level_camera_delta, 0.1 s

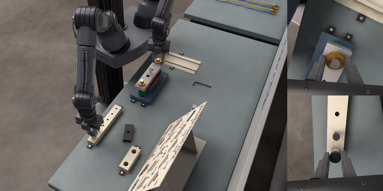R -234 1096 779, 0 100 1, 94 0 -34, 22. L 75 1036 1209, -1 100 0, 98 1 -18, 37. Base. Camera 1165, 0 74 68, 100 0 0

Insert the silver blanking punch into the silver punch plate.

R500500500500500500478 L500505500500500500490 B500500500
